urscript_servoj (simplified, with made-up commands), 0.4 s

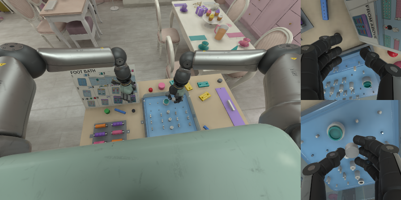R joints 79 43 -103 108 -73 -14 -101, 451 -207 136, -1 0 -100, -27 -96 0, 22, tips 0 -19 144, 23 13 146, 0 21 148, -23 13 146. L joints 85 21 -107 94 -72 -6 -45, 499 79 153, 0 0 -100, 89 -46 0, 32, tips 0 26 145, 23 -24 147, 0 -24 146, -23 -24 147. Torso joints 859. Base. Camera 120 -9 786, 46 -6 -89, -12 -99 0
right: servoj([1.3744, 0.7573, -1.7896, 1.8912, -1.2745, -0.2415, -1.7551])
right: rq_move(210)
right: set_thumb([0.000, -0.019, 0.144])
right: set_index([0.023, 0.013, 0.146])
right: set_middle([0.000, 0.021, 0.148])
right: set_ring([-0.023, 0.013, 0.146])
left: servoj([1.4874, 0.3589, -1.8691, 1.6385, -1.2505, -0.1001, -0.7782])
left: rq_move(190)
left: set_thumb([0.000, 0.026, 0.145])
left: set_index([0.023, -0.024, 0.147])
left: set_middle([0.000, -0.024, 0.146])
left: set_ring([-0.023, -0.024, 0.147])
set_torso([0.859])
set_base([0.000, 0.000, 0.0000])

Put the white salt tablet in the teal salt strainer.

right: servoj([1.3240, 0.6189, -1.8054, 1.7213, -1.2218, -0.2524, -1.8494])
right: rq_move(240)
right: set_thumb([0.000, -0.013, 0.143])
right: set_index([0.023, 0.014, 0.146])
right: set_middle([0.000, 0.012, 0.145])
right: set_ring([-0.023, 0.014, 0.146])
left: servoj([1.4876, 0.3595, -1.8687, 1.6413, -1.2508, -0.1011, -0.7761])
left: set_index([0.023, -0.023, 0.147])
left: set_ring([-0.023, -0.023, 0.147])
set_base([0.000, 0.000, -0.0001])
